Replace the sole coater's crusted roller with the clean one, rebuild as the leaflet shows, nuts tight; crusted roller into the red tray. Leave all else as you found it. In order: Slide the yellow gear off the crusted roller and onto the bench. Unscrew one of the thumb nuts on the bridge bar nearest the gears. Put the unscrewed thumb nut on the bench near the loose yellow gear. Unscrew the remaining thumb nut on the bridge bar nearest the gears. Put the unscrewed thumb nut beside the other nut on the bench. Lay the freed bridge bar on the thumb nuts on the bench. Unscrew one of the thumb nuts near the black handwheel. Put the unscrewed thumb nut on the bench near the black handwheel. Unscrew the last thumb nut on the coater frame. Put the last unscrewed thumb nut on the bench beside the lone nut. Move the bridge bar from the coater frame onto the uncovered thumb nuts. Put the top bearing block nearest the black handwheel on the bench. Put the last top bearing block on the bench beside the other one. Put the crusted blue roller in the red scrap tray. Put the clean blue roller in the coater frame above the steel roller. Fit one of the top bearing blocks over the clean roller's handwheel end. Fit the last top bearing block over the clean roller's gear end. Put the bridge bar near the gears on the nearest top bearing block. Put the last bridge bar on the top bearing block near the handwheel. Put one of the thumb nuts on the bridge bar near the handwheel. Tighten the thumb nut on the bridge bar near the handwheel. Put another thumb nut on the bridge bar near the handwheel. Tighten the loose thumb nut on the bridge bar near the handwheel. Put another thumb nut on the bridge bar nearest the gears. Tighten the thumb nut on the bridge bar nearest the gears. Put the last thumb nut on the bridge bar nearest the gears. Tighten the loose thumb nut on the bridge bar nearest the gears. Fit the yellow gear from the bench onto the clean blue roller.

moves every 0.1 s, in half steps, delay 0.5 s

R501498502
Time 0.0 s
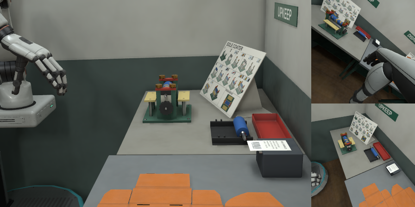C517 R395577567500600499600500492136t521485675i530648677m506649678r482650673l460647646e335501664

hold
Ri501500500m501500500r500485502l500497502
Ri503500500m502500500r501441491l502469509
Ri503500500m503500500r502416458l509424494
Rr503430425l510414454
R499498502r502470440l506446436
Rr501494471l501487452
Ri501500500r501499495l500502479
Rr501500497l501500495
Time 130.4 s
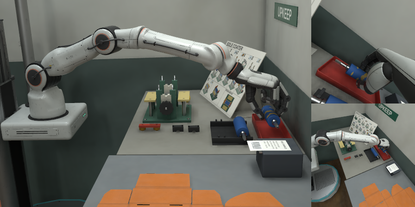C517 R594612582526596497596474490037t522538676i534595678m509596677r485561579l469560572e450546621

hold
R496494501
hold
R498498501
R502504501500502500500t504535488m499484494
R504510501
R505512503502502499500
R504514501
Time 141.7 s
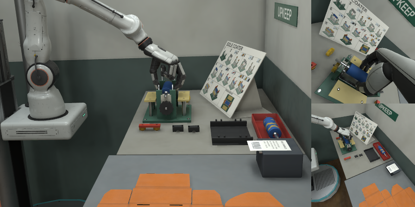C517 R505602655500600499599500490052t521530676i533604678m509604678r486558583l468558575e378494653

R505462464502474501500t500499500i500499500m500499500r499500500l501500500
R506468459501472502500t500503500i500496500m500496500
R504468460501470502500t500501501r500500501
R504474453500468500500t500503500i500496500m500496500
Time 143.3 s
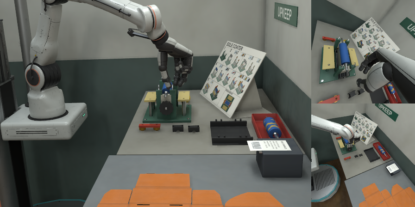C517 R510592617501600499568500573030t521541677i533593678m509593678r486557594l469556585e401499639

R500554494498476501500
R499528498498490501500
hold
hold
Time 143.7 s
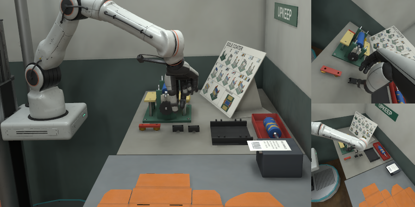C517 R512612604501600500527500596032t521540676i533593678m509593678r486557594l469556585e422514623

hold
hold
hold
R497498503
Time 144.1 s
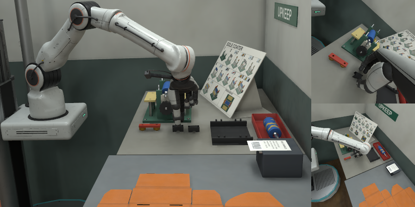C517 R513622602501600500510500599032t521540676i533593678m509593678r486557594l469556585e431522619

hold
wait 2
R499504502500494500500
R497510505500490500500
R497514505500488500500
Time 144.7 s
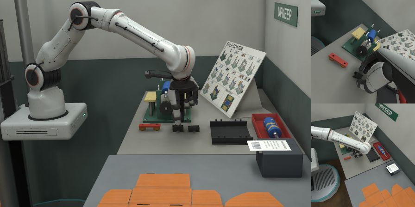C517 R513622602501600499511500599032t521540676i533593678m509593678r486557594l469556585e431522619

R497514503498490501500
R499518502498494501500
R499520502
R498512501
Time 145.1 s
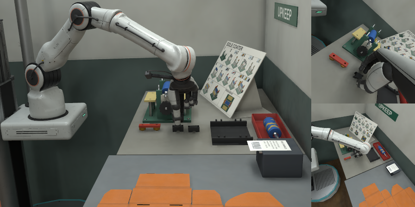C517 R512623603501600499508501600032t521540676i533593678m509593678r486557594l469556585e431523619

hold
hold
Rt500503500i500497500m500497500
Rt500505500i500495500m500495500
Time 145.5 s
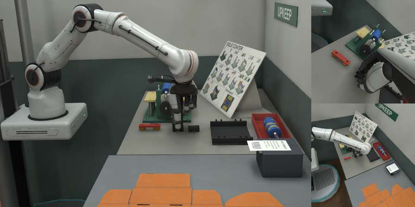C517 R512627603500600499502501600032t521540676i533593678m509593678r486557594l469556585e433525619

Ri500494500m500495500
Rt500504500i500494500m500495500
Rt500504500i500494500m500495500
Ri500494500m500495500
Rt500501499i500498499m500499499
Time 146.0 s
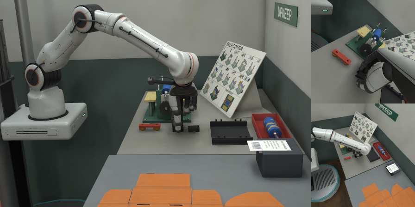C517 R512628603500600499502501600031t521541676i533592678m509593678r486557594l469556585e433525619

Rt501507498i499497498m500498498r500500498l501500498
Rt501512497i499496498m500496498r500500496l501501496
Rt501513496i499495498m500495498r500500496
Rt501512497i499494498r500500496l501501496
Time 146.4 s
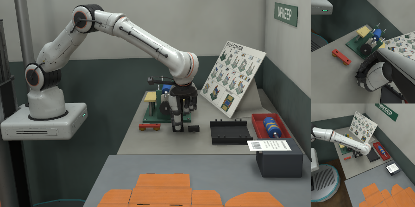C517 R512628603500600499502501600019t521545677i534585679m509586678r486557594l469556585e433525619

Ri499493498m499494498r500500496l501501497
Rr500500496l501501497
Rr500501496l500501497
hold
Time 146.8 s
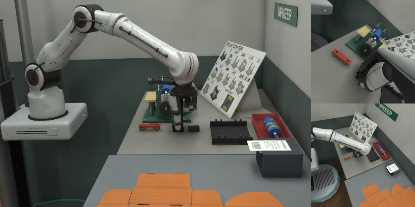C517 R512628603500600499502501600017t521546676i533584678m509585677r486557592l470556583e433525619

R498496501t501512497m500495498r500501496l500501497
R498486501
R499470502r499501496l500501497
R498446507
